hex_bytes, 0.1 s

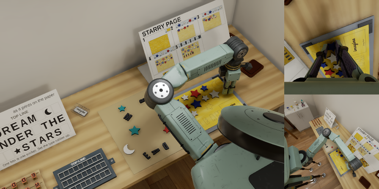R 311 1255 957, 0 100 0, 14 0 -99, 22. Base. Camera 2147, -4 80 60, 100 5 0

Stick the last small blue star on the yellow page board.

7FA7FF82F800800800DA7800800800
